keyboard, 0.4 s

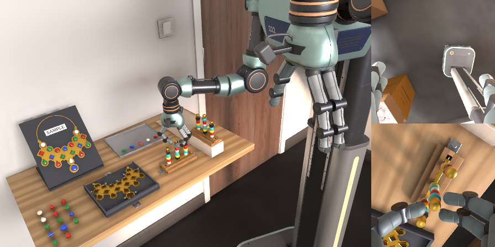R -90 648 983, 0 100 0, 94 0 -35, 18, tips 0 -18 129, 12 20 131, -12 14 130. L 163 244 427, 0 100 0, -29 0 96, 126, tips 0 75 145, 12 -74 147, -12 -74 147. Base. Camera 739, -4 49 87, 100 8 0

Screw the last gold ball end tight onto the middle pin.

R> d4 s2 q21 index 0 -1 0
